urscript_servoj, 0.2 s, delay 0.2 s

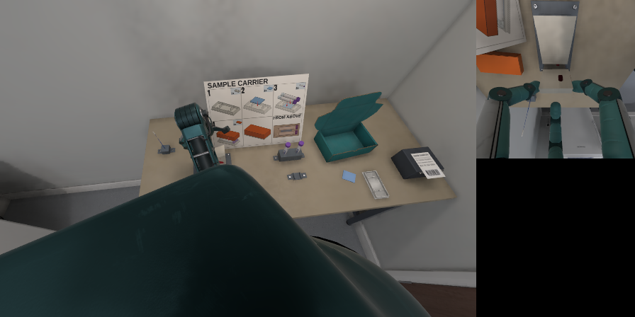R joints -88 30 101 -15 -99 -136, 90 486 928, -25 8 -97, -73 -67 13, 44, tips 0 -35 152, 31 18 152, -17 10 148. Torso joints 660. Base. Head 64 60. Camera 59 61 1538, 22 45 -87, 90 -44 0
servoj([-1.5330, 0.5191, 1.7676, -0.2682, -1.7352, -2.3724])
rq_move(180)
set_thumb([0.000, -0.035, 0.152])
set_index([0.031, 0.018, 0.152])
set_middle([-0.017, 0.010, 0.148])
set_torso([0.660])
set_base([0.000, 0.000, 0.0000])
set_head([1.1178, 1.0473])

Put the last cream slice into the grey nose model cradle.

servoj([-1.5326, 0.5232, 1.7508, -0.2738, -1.7254, -2.3625])
rq_move(205)
set_thumb([0.000, -0.023, 0.149])
set_index([0.017, 0.010, 0.148])
set_base([0.000, 0.000, 0.0001])
